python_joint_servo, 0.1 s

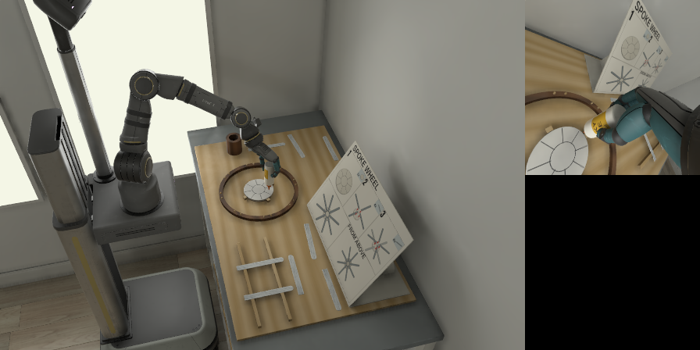R joints 114 -29 107 112 -2 34 53, 498 -45 139, 0 0 -100, 64 -77 0, 28, tips 13 18 104, 18 59 106, 3 58 105. Torso joints 520. Base. Camera 199 -1287 1330, 16 71 -69, 97 -23 -2
arm.servo_j([1.985, -0.497, 1.873, 1.962, -0.034, 0.590, 0.928])
arm.gripper.move(0.028)
arm.move_thumb(0.013, 0.018, 0.104)
arm.move_index(0.018, 0.059, 0.106)
arm.move_middle(0.003, 0.058, 0.105)
torso.move(0.520)
base.move(0.000, 0.000, 0.000)

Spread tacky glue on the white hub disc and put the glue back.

arm.servo_j([1.991, -0.506, 1.882, 1.964, -0.028, 0.583, 0.931])
arm.gripper.move(0.013)
arm.move_thumb(0.014, 0.028, 0.102)
arm.move_index(0.017, 0.051, 0.104)
arm.move_middle(0.003, 0.056, 0.104)
